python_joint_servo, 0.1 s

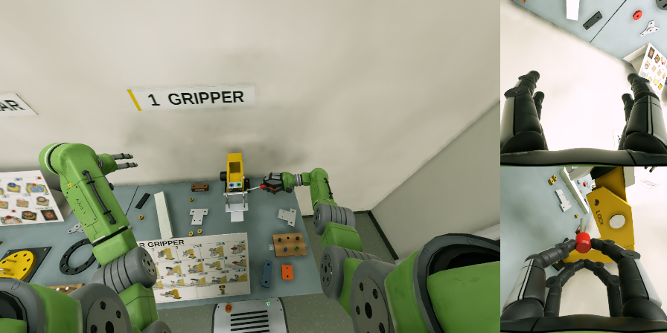R joints 19 25 27 19 105 -111 -55, 599 -125 939, 18 93 -33, 39 24 89, 16, tips 18 -16 145, 18 16 146, -18 5 145, -18 -4 145. L joints 30 -13 81 59 34 -106 -56, 564 479 1160, 55 33 -77, -51 86 0, 126, tips 18 74 147, 18 -74 147, -18 -74 147, -18 74 147. Torso joints 803. Base. Camera 112 -7 1647, 65 -6 -76, -9 -100 0
right.servo_j([0.328, 0.434, 0.464, 0.326, 1.839, -1.932, -0.969])
right.gripper.move(0.016)
right.move_thumb(0.018, -0.016, 0.145)
right.move_index(0.018, 0.016, 0.146)
right.move_middle(-0.018, 0.005, 0.145)
right.move_ring(-0.018, -0.004, 0.145)
left.servo_j([0.529, -0.226, 1.418, 1.035, 0.586, -1.852, -0.981])
left.gripper.move(0.126)
left.move_thumb(0.018, 0.074, 0.147)
left.move_index(0.018, -0.074, 0.147)
left.move_middle(-0.018, -0.074, 0.147)
left.move_ring(-0.018, 0.074, 0.147)
torso.move(0.803)
base.move(0.000, 0.000, 0.000)

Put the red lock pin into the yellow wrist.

right.servo_j([0.366, 0.463, 0.396, 0.290, 1.991, -1.968, -1.035])
right.gripper.move(0.001)
right.move_thumb(0.018, 0.015, 0.128)
right.move_index(0.019, -0.029, 0.114)
right.move_middle(-0.018, -0.036, 0.111)
right.move_ring(-0.018, 0.037, 0.111)
left.servo_j([0.532, -0.231, 1.422, 1.039, 0.589, -1.855, -0.981])
